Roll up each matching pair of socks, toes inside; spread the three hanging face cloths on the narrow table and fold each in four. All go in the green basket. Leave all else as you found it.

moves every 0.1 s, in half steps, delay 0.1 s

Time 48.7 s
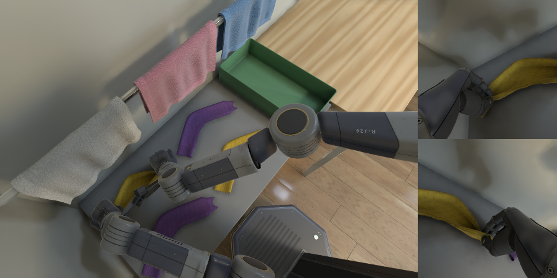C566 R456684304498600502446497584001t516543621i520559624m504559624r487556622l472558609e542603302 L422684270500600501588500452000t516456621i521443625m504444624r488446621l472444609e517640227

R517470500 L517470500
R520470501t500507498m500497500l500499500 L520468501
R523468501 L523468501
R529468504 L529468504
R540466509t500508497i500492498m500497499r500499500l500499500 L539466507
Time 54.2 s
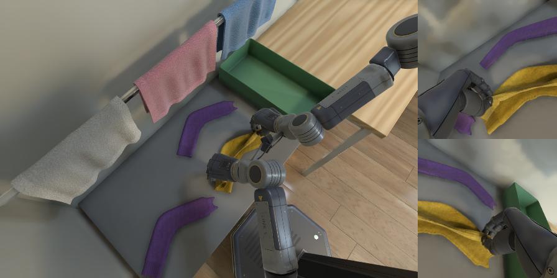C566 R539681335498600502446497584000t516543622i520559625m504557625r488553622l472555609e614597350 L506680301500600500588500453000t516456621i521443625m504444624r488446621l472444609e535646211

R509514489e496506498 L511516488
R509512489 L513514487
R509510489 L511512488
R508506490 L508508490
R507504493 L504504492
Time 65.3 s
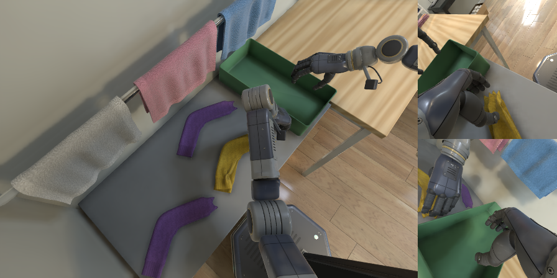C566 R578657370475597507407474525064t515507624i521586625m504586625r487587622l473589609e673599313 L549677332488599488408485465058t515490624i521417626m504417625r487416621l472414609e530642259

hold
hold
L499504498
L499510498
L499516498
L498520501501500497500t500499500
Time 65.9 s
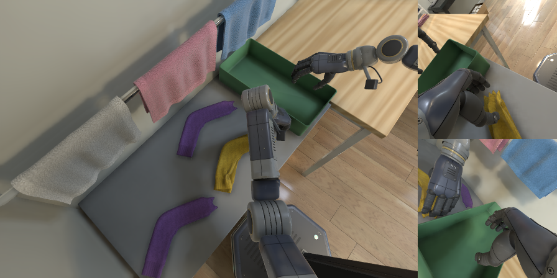C566 R578658370475597507407474525064t515507624i521586625m504586625r487587622l473589609e673599313 L549679333488599488408485465058t515490624i521417626m504417625r487416621l472414609e530642258

L498522501
L499522498
L499518498502500499500
L499514498
L501512497502500496500
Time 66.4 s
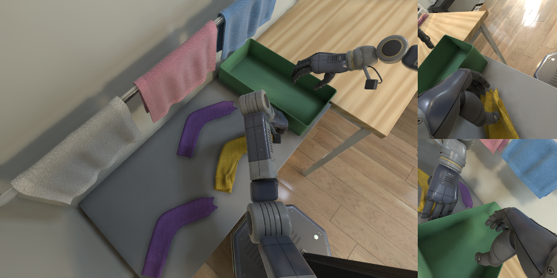C566 R578658370475597507407474525064t515507624i521586625m504586625r487587622l473589609e673599313 L549685333490599489407486465057t515489624i521417626m504417625r487416621l472414609e530643258

L499508496r500503500l500503500
L498504497t500493500i500503500m500502500r500506500l500506500
Lt500486499i500507500m500504500
L498500497499500503500t501482498i499509499m500505499r500504500
Lt501484497i499510499m500507499r500504500l500504500
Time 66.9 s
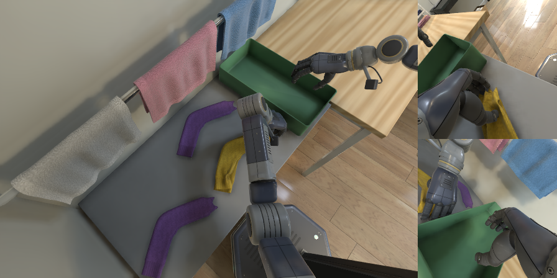C566 R578658370475597507407474525064t515507624i521586625m504586625r487587622l473589609e673599313 L549686333491599489407488465045t515480624i521422626m504419625r487422622l472420609e530644257

L498498497499500503500i500508499m500507499r500506500l500506500
L495498496t500497500m500505500r500506500l500506500
L495498496499500503500t499503501i500501500r500503500l500502500
L497498495t499508502i500497501r500499500
L497498495t499511502i500496501m500500501l501498500
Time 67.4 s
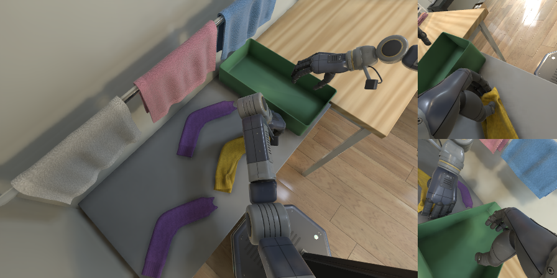C566 R578658370475597507407474525064t515507624i521586625m504586625r487587622l473589609e673599313 L548686333489599489408485465028t516471623i521430625m504427624r487428622l472426610e529644257

L495500496t499507502i500498501m500501501r500499500l501500500
L495498496501500497500r500501500
L494496495503500493500t500499500i500502500m500503500r500503500l500502500
L494496495503500491500t501492498i500504499r500507500l500506500
L495496496504500488500t501487497i500507498m500503499
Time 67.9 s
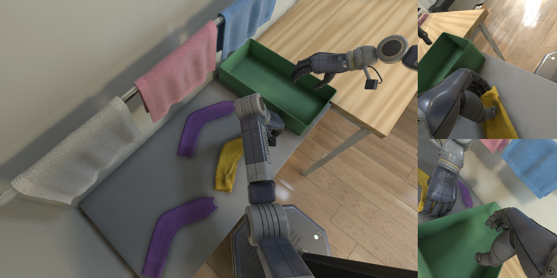C566 R578658370475597507407474525064t515507624i521586625m504586625r487587622l473589609e673599313 L546686332492599490407489465034t515478625i521428626m504429625r487428622l473426610e528644256

L495494496505500487500t501486497i500507499m500503499
L495494496505500487500t501490498i500506499r500502500l500502500
L497496495505500487500m500502500r500502500l500502500
L497498495505500489500t500500501i500501500r500503500l500503500
L498498497503500493500t499503502i500499501r500503500l500503500
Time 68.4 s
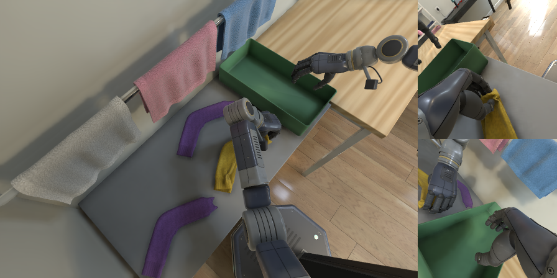C566 R578658370475597507407474525064t515507624i521586625m504586625r487587622l473589609e673599313 L546685332504600494407502464013t516462621i521437624m504432624r487435622l473432610e527646254

L499498498501500494500t499505502l500503500
L501498497m500501500r500502500l500503500
Lr500502500
Lt499509501i500495501m500498501r500493500l500493500
hold
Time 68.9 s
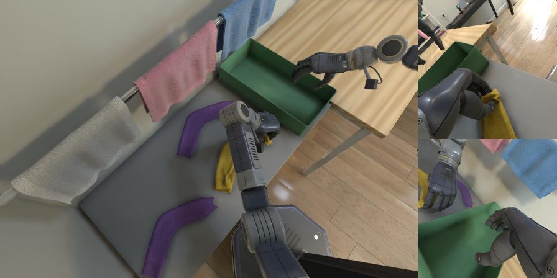C566 R578658370475597507407474525064t515507624i521586625m504586625r487587622l473589609e673599313 L545685332508600495407505465020t515469624i521435625m504433625r487437622l472435610e527647254

Lt500507501
Li500499500
hold
Ll500499500
Li500499500
L501498497499500503500t500502500i500498500m500498500r500498500l500498500
L502498499499500506500
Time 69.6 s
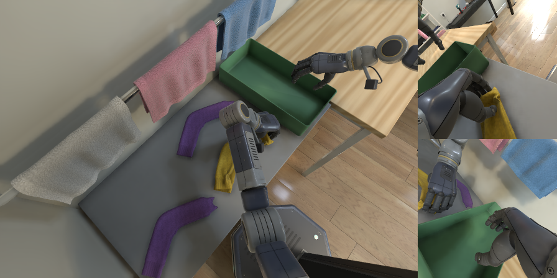C566 R578658370475597507407474525064t515507624i521586625m504586625r487587622l473589609e673599313 L545685332507600495407504464030t515476625i521430626m504431626r487430622l472428610e527646254

L502498499499500506500t500504500i500497500m500496500r500496500l500496500
L503500498499500506500
L503500498497500507500t500504500i500496500m500496500r500496500l500496500
L504500499498500508500
L504502499498500508500t500503500i500496500m500497500r500497500l500497500
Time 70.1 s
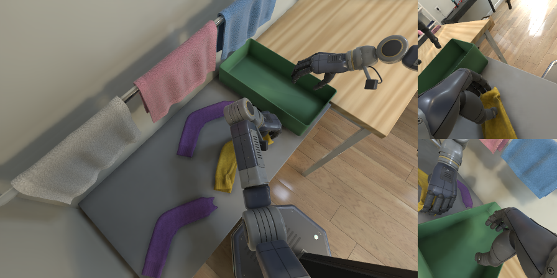C566 R578658370475597507407474525064t515507624i521586625m504586625r487587622l473589609e673599313 L546685332500600493407498464040t515481625i521426626m504425626r487425622l472423610e528646255

L504502499497500509500
L504504499495500511500
L504504499497500509500t500501500
L503502498498500508500t500499500i500502500m500502500r500502500l500502500
L499500496499500506500
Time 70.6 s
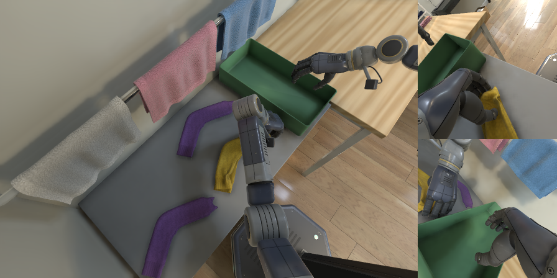C566 R578658370475597507407474525064t515507624i521586625m504586625r487587622l473589609e673599313 L547686332491599490407488465043t515482625i521424626m504424626r487424622l472422610e529644256

Lt500498500m500501500r500505500l500504500
L497500495498500501500t501491499i500505499m500502499r500506500l500506500
L497500495t501485497i500508498m500504499
L495500496499500503500t501482496i500510498m500505499r500504500l500504500
Lt501486497i500508499m500505499r500503500l500503500
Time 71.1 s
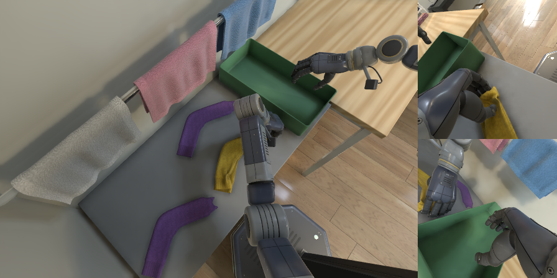C566 R578658370475597507407474525064t515507624i521586625m504586625r487587622l473589609e673599313 L546687332489599488407486465023t516468622i521432624m504429625r487430622l472428610e529644257

L498498497i500506499m500505499r500504500l500504500
L497498495t500495499i500504500m500505500r500504500l500504500
L497498495499500503500t500496499i500504500m500505500r500504500l501504500
L498498497t500496499i500504500r500504500l501504500
L499498498t500496499i500504499m500503499r500504500l500504500
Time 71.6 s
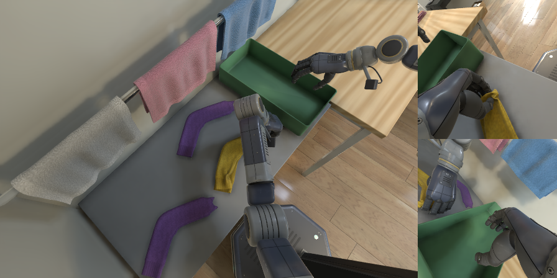C566 R578658370475597507407474525064t515507624i521586625m504586625r487587622l473589609e673599313 L545687331488599488408484465006t516459620i521440624m504436624r487436622l473434610e528644256

L498500497t500496499i500504499m500503499r500504500l500504500
Lm500503500
L498498497499500503500r500502500
L498498497t500496499i500503499m500502500r500502500l500501500
Li500504499l500502500
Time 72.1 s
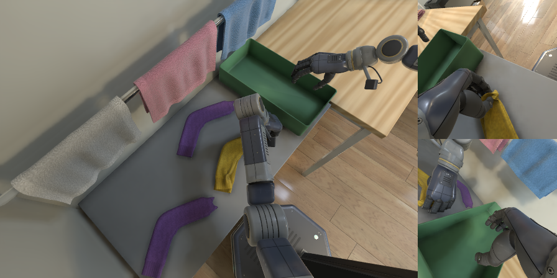C566 R578658370475597507407474525064t515507624i521586625m504586625r487587622l473589609e673599313 L544687331487598488408483465002t516457620i521442623m504439624r487441622l472438610e528644257

L498500497498500501500m500502499
L498500497499500503500t500496499r500501500
Lt500495499i499505499m500503500r500501500
hold
Lr500501500l500501500
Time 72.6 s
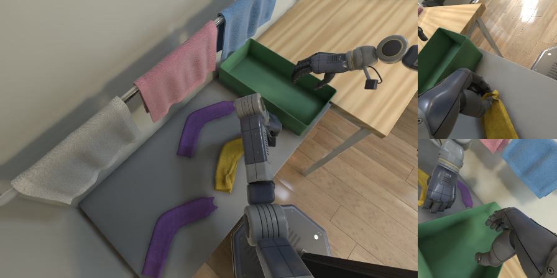C566 R578658370475597507407474525064t515507624i521586625m504586625r487587622l473589609e673599313 L544687331485598487408482465001t516457621i520442624m504441624r487442622l472440610e528644257

L498498497498500501500t500494498i500506498m500503499r500502500l500502500
Lt501493498
Li500507498
Lm500503499r500501500l500501500
Lr500501500
Lt500492497i500508498l500501500
Lm500503499r500501500
Lr500501500l500501500
L501498497502500496500m500504499
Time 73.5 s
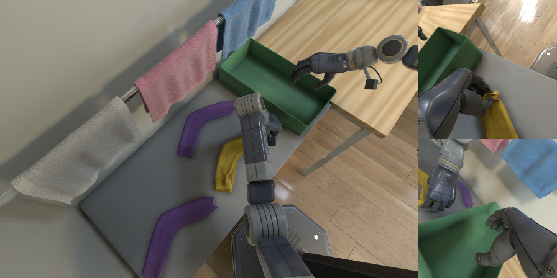C566 R578658370475597507407474525064t515507624i521586625m504586625r487587622l473589609e673599313 L544687331485598486408481465000t516457622i521442625m504442624r487445622l472443610e528644257

L498496497506500491500i499508497r500501500l500501500
L495496496507500485500
L494496495506500481500t500491497r500501500
L494494495509500477500
L494494495509500474500l500501500
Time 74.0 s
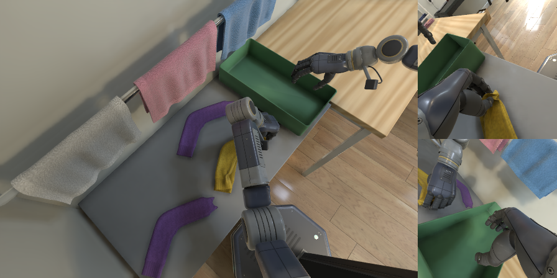C566 R578658370475597507407474525064t515507624i521586625m504586625r487587622l473589609e673599313 L543686331500600493407497464000t516457622i520442625m504443625r487446622l472444610e527646254

L494494495509500474500i500509497m501504499
L494494495509500474500r500501500
L494496495511500473500
L494498495510500472500t501490496
L492496496509500474500
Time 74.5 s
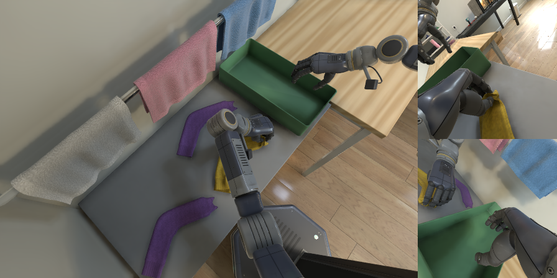C566 R578658370475597507407474525064t515507624i521586625m504586625r487587622l473589609e673599313 L542685330525597503409525466000t516456622i521442625m504443625r487447622l472445610e525649251

L492496496509500474500
L494498495509500474500
L493498493509500474500i499510497
L491498494511500473500
L492498496509500474500l500501500
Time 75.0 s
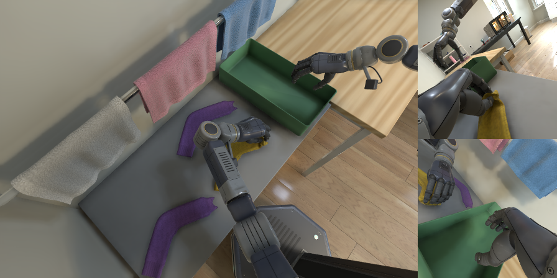C566 R578658370475597507407474525064t515507624i521586625m504586625r487587622l473589609e673599313 L541684330548587511419549469000t516456622i521442626m504443625r487447622l472445610e523649250

L492498496509500477500m500504498
L494498495506500481500r500501500
L497500495505500487500
L498498497503500491500
hold
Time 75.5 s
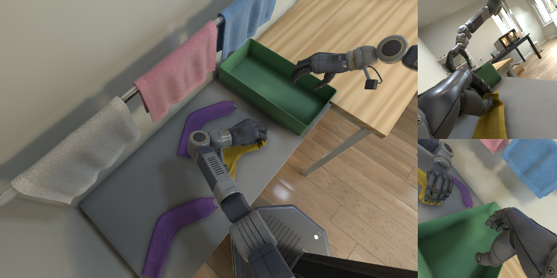C566 R578658370475597507407474525064t515507624i521586625m504586625r487587622l473589609e673599313 L540683330562577516428564473000t516456622i521442626m504443625r487448622l472446610e521648251

hold
hold
L501500497499500503500
L501500497499500506500
L501498497497500507500t500494498i500508497m500503499r500498500l500499500
L498496497497500509500t499503501i500502499m500499500r500494500l500495500
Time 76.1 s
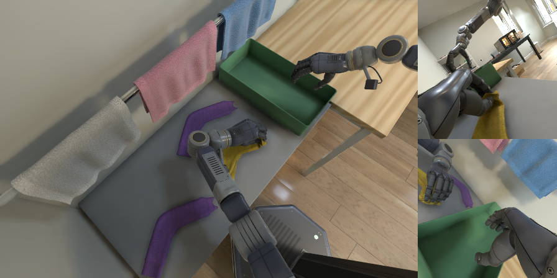C566 R578658370475597507407474525064t515507624i521586625m504586625r487587622l473589609e673599313 L540683330560578516427562472000t516456622i521442626m504443625r487448622l472446610e521648251

L498496497496500512500t499509502i500499499m500498500r500492500l500493500
L498496497496500515500t499511502i500496500m500496500r500492500
L497496495496500515500t499511501i500494500m500495500r500494500l500494500
L494496495496500515500r500496500l501495500
L494496495494500516500i500496500m500496500r500496500l501494500
